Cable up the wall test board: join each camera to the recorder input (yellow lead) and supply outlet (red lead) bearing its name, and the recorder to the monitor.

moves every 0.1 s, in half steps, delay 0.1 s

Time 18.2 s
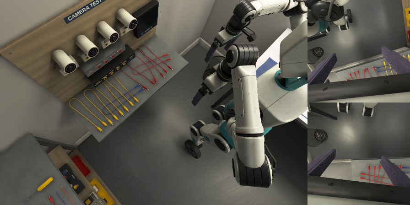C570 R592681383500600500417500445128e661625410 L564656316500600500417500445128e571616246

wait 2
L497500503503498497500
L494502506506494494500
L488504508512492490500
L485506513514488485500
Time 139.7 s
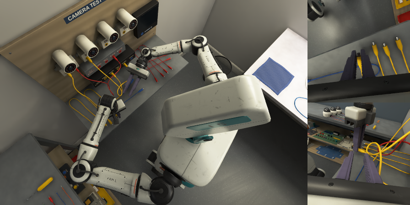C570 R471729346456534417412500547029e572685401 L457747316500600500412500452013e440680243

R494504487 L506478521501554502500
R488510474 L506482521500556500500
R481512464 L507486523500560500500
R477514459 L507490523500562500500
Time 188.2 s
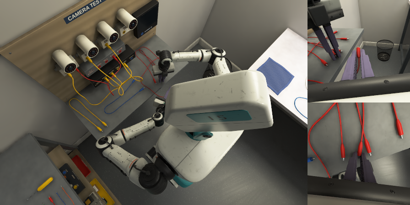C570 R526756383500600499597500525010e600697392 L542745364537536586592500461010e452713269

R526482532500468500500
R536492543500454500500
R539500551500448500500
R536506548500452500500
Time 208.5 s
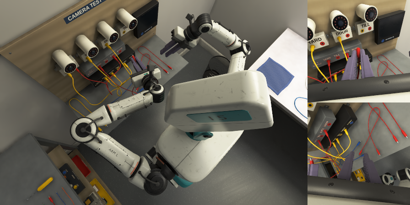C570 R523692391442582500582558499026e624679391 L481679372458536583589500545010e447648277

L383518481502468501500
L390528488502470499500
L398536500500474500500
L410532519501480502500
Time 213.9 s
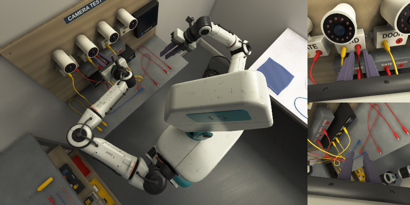C570 R523694387442582498582557494026e625679391 L437687381435535567572500570024e441656272

R483550438470516497500 L551472447500502500500
R472550442469516493500e477516507 L556454445500510500500
R465550448469516487500 L562456443500522500504
R465550454473516481500 L568476443500534500500
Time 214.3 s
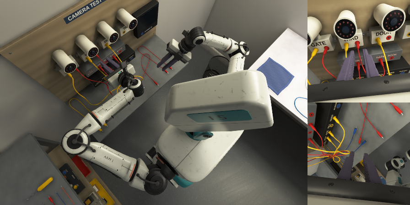C570 R518705375445582486582550472026e624682391 L449680369438534571576500565024e440652267

R465554461478518475500 L569514452499544498500
R462554466483518472500 L564556464498548501500
R461558474488522468500 L560586471498548501500
R460560485495524464500 L561594475500548500500
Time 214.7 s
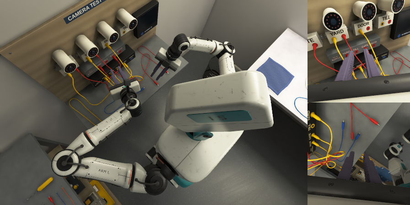C570 R510716366459589479584528454026e607687394 L463686359464535587592501538028e434654251

R463558497501526462500 L563592472499546498500
R464556507507530462500 L562592470499546498500
R467556514512532465500 L561592469500548500500
R469554520517530468500 L561594469500548500500
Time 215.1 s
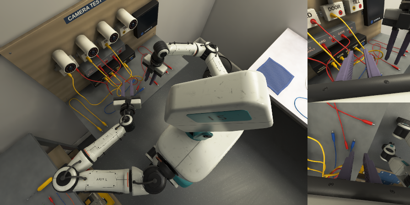C570 R503728366479597485579507439026e585689394 L475704354491535593600500509028e431669236

R475558522517526474500 L558588470500544500500
R484568517513518481500 L552578471500540500500
R492570509507510489500 L542564474499534498500
R495558504503504497500 L531548480498524499500
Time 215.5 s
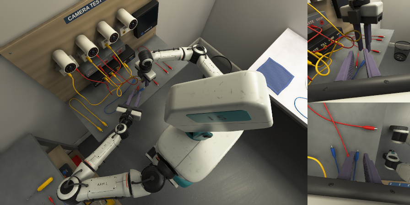C570 R498743370500600498566499425026e570690390 L488724346525534591596501473028e432679225

R498536501 L519528488498514501500
R500514500 L510510497500506500500
hold
R500500500
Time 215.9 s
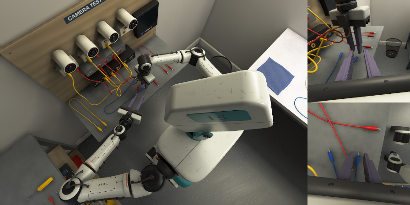C570 R497750370500600499565499424026e569693389 L492729344533534588594500465028e432683224

hold
hold
R497512497500498500500
R494524494500496500500
R496528495
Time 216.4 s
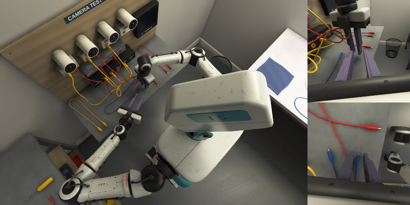C570 R497751370500600499565499424026e569694389 L492729344533535588594500465028e432683224

R498524499
R500520500
R499518498
R500512500
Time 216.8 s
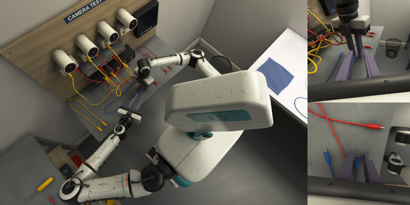C570 R496756370500600499566499425026e569696388 L492729344533535588594500465028e432683224

R500504500500500500474
hold
hold
hold
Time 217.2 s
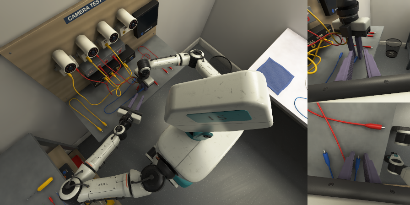C570 R496758370500600499566499425014e569697388 L492729344533535588594500465028e432683224

hold
hold
R500496500
R500480500500498500500
R501460498500494500500e496474507
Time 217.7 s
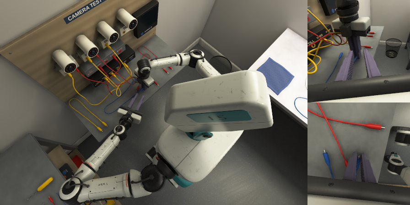C570 R497757369500600499566499425011e569697388 L492729344533535588594500465028e432683224

R503444491500480500500
R506438486500464500500
R507450481500454500500
R508466479500450500500 L501500502
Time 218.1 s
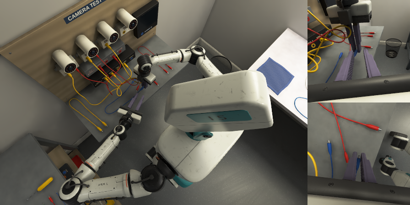C570 R497746368500600499577500436011e568691389 L492729344533534588594500465028e432683224

R507480483500454500500 L504504513
R504488486500464500500 L508508527
R502496493499482498500 L514514538
L518514545
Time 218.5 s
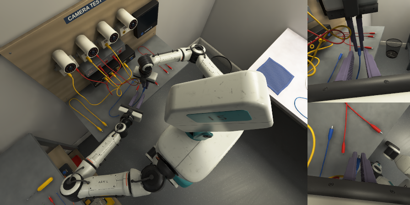C570 R499741364500600500594500466011e568688390 L493731348533535588594500465028e432684227

R500500500500500500500 L514512540
L511510528
L505506515
hold
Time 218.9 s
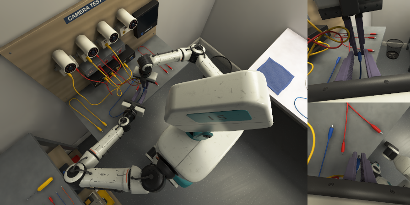C570 R499741364500600500594500467011e567688390 L496733356533535588594500465028e432687237

hold
hold
L503512503
L504524507
L505528509500498500500
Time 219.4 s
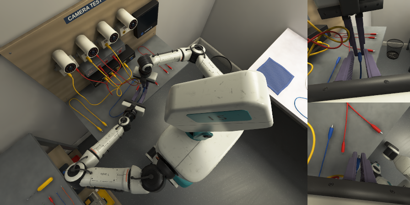C570 R499741364500600500594500467011e567688390 L496734356533535588594500465028e432688238

L505524509
L502518508
L502514506
hold
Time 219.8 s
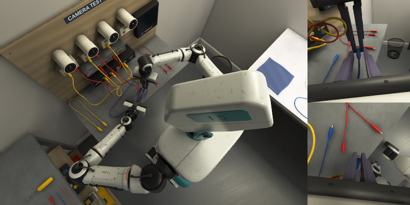C570 R499741364500600500594500467011e567688390 L497739358532535588594500466028e434693240

L501502502500500500472
hold
hold
hold
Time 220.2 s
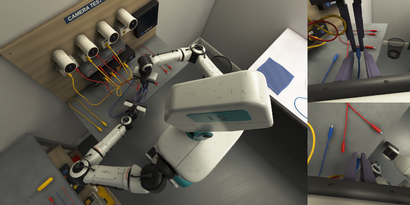C570 R499741364500600500594500467011e567688390 L497740359532534588594500466028e434694241

hold
hold
hold
hold
R500500500500500500515
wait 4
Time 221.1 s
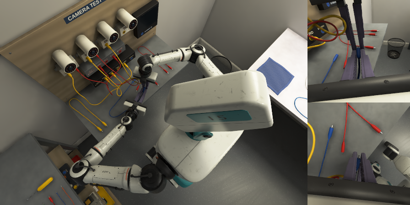C570 R499741364500600500594500467012e567688390 L497740359532534588594500466011e434694241

hold
R502494508
R504482520e509480508
R496482535500504500500e509468510
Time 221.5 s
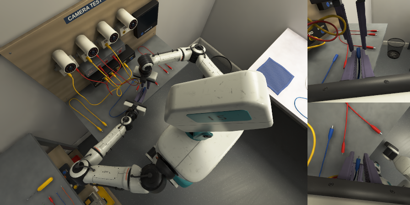C570 R499740365500600500594500467026e568688390 L497740359532534588594500465011e434694241

R475498549500512500500e497476503
R456514560500518500500e479488494
R441522566500522500500
R439526567500524500500
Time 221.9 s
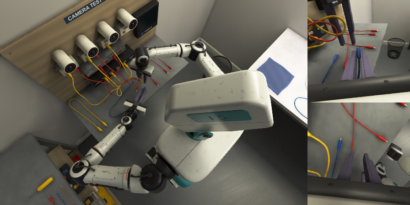C570 R494740374500600499591499459026e566683390 L497740359532535588594500466011e434694241

R445532561501522502500
R459536544502516501500
R480536523502508501500
R492528509
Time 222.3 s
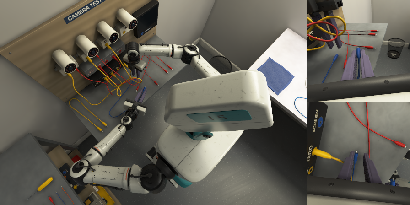C570 R482747387501600499584499445026e557684386 L497740359532535588594500466011e434694241

R497514503
R498504501
hold
hold
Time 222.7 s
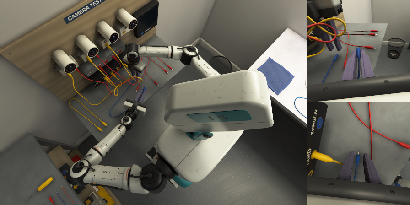C570 R482750388500600500584500445026e557685385 L497740359532534588594500465011e434694241

hold
hold
R499514498
R498528499
R498530499
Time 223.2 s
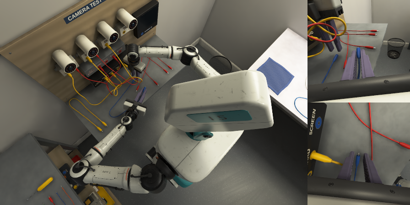C570 R482751388500600500583500445026e557686385 L497740359532534588594500466011e434694241

R498526499500498500500
R499522498
R499518498
R500510500
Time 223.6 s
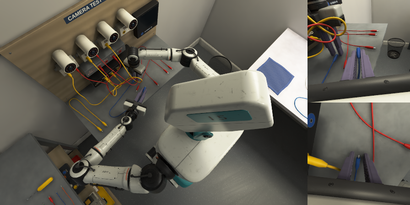C570 R482757387500600500584500446026e557689384 L497740359532534588594500466011e434694241

R500504500500500500474
hold
hold
hold
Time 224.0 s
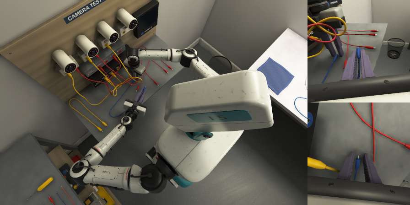C570 R482758387500600500584500446022e557689384 L497740359532534588594500466011e434694241

hold
hold
R498496501 L500498500
R498478501 L502484499498496507500
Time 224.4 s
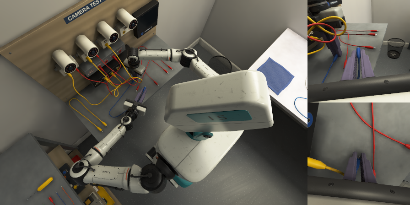C570 R482758387500600500584500446011e557689384 L497740359532534588594500466011e434694241

R501456504500496500500 L502466499497490511500
R507436515500482500500 L504450501495484518500
R509426529500468500500 L504438501496480522500
R510424541500456508500e525458521 L503430503500476519500
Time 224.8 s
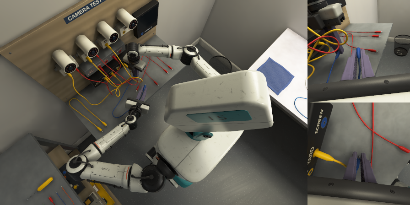C570 R482749389500600500587500451011e557686385 L498733359523538589596507472011e433687246

R512428546503448516500e549464529 L500428508504472513500
R514440544504446526500 L496432520508466506500
R510452541502448533500 L490440530510460499500e531502589
R510462539499450536500 L485456540510456493500
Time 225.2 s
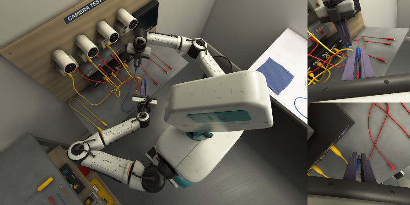C570 R485732399485599500598515490011e566679391 L497717362497537593598517496011e435680259

R509468535497452539500 L481470548509452489500
R506474532494454542500 L477482549508450485500
R507480529491458540500 L478488544505450484500
R507484523492466534500 L483492532504460486500
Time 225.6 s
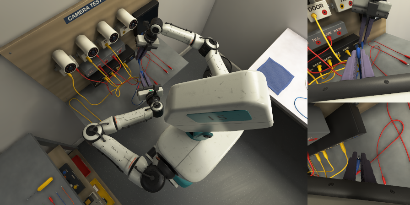C570 R486726406462592489590540520011e583682395 L494711370471533590596509527011e445684279

R505488515494476527500 L489496520503472489500
R502494508496486516500 L492498509502484493500
hold
hold
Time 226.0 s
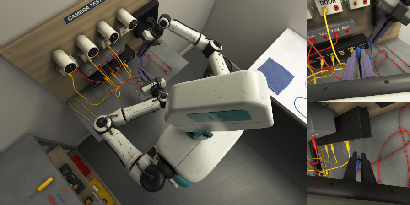C570 R487724409447581476574558533011e590686395 L492710376454535582587500549011e454688289

hold
hold
B500500499
B500500492
B500500478
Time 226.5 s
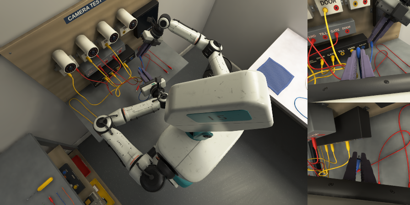C570 R488724409447581476574558533011e590686395 L492710376454535582587500549011e454688289

R502500501 L502500501 B500500462
R503500503 B500500449
L502500501 B500500439
R502500501 L502500501 B500500432
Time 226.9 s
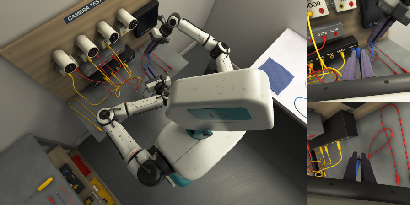C570 R503724416445582482577558526011e603686392 L503710382463535586592500539011e457688300

B500500430
B500500433
B500500439
B500500448
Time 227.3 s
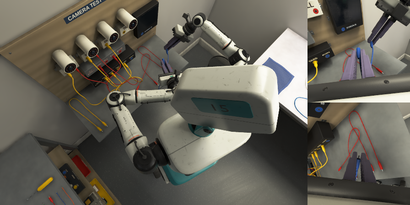C570 R535724425442581493581558509011e627686380 L528710392481535592598500520011e466688321

R498500499499500498500 B500500460
L498500499 B500500475
hold
R496500499 L496500499
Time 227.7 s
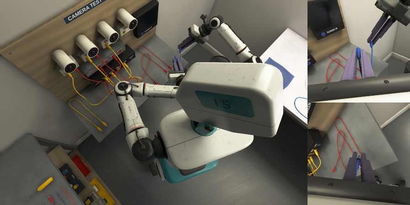C570 R555724427442582500582558498011e641686371 L544710395493535593600500507011e473688332

hold
hold
hold
hold
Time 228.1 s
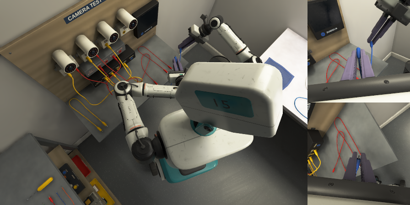C570 R554724427443582500582557499011e640686371 L543710395493535593600500507011e473688332

L487502512500492500500
L471506528500484500500
L455508545500476500500
L443510559500468500500
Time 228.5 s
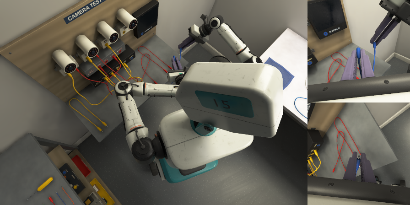C570 R554724427443582500582557499011e640686371 L541711398488535593599500513011e474688332

L431512569500460500500
L425514575500456500500
L423514576500456500500
L423512576502456499500
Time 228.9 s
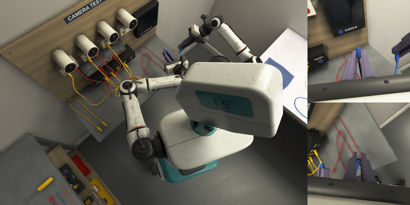C570 R554724427443582500582557498011e640686371 L526713412462535585591500541011e480689334

L424512574502460499500
L429510570500468500500
L436506564500480500500
L442502557502490501500
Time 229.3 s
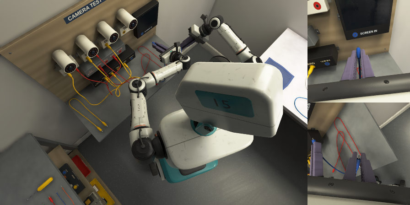C570 R554724427443582500582557498011e640686371 L510716428438535570575500566011e492688336

L454498548502496501500
L469498535
L485498519500502500500
hold
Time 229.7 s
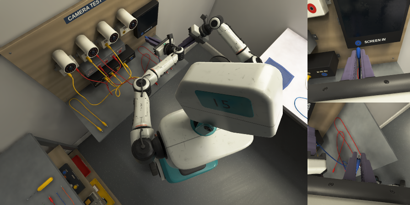C570 R554724427443582500582557498011e640686371 L500717439434535567571500570011e495687337

hold
hold
L495500506497500497500
L490500509496500495500
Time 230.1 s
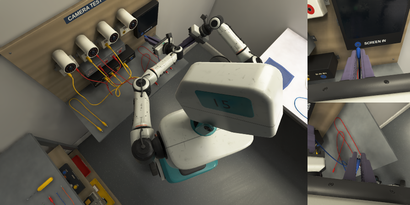C570 R554724427443582500582557498011e640686371 L499717439435535567572500570011e495687337

L489498512496500495500
L489500512
L491500511
L490500509
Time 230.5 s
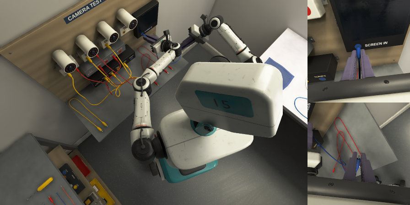C570 R554724427443582500582557498011e640686371 L497717442435539566571500570011e496686337

hold
hold
hold
hold
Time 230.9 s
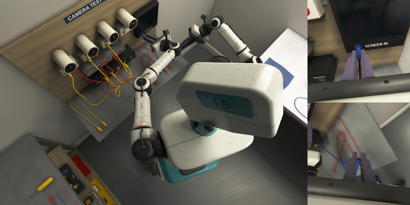C570 R554724427443582500582557498011e640686371 L497717442436539566571500570011e496686337

hold
hold
hold
hold
L490498509
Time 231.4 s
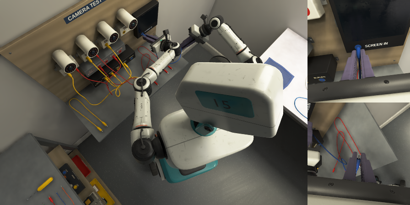C570 R554724427443582500582557498011e640686371 L497717442436539566571500570011e496686337

L487498512
L483500514
L480500517
L476500518
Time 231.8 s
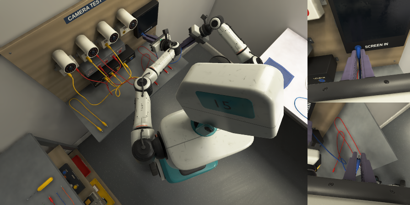C570 R554723427442582501582558499011e640686371 L496717443436539566571500570011e497685337

L478500517
L478500517
hold
L483500512
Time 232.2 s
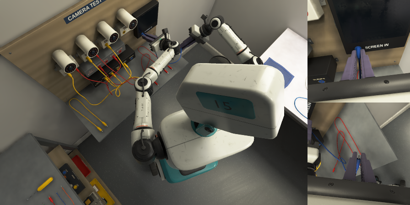C570 R554723427442582501582558499011e640686371 L495717444436540565571500570011e497685337

L488500508
L495500504
L499500498
hold
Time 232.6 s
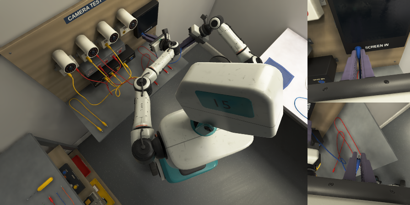C570 R554724427443582500582557498011e640686371 L495717444436539566572500570011e496685337

L499500498
hold
hold
L499500498500500500513
hold
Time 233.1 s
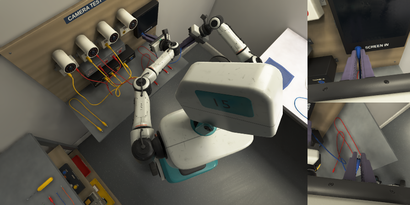C570 R554724427443582500582557498011e640686371 L495717444436538566572500570011e496686337

hold
hold
hold
hold
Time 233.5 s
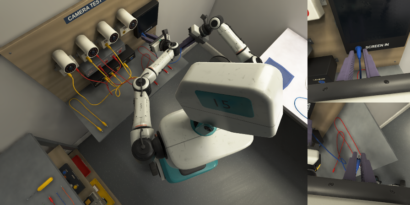C570 R554724427443582500582557498011e640686371 L495717443436538566572500570024e495686337

L510498493
L523496478
L537494464500502500500
L548490452500504500500
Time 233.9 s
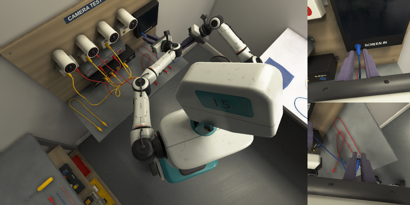C570 R554724427443582500582557498011e640686371 L499716440436538567572500569024e495686337

L561486439500508500500e479500498
L570484428500514500500e472496498
L576482422498520501500e472500496
L578482420498526501500
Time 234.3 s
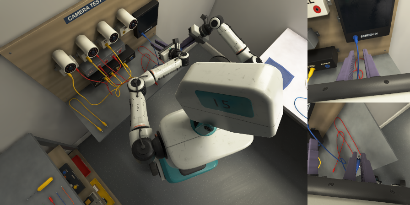C570 R554724427442582500582558498011e640686371 L512713426442538572578500563024e489686337

L581484423500532500500
L587488429500538500500
L599494453501546502504
L610502491502554501500
